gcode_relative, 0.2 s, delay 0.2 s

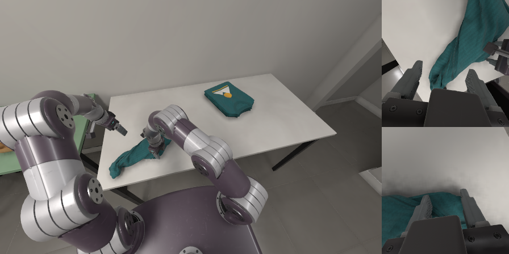R 441 79 825, -1 -1 -100, -84 54 0, 53. L 513 257 1021, 17 -12 -98, -57 -82 0, 80. Base. Camera 16 -15 1589, 60 -14 -79, -23 -97 0

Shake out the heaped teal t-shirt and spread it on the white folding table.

T1 G91 G1 X-0.6 Y0.5 Z-1.1 A0.0 B-0.2 C0.0 S51.5
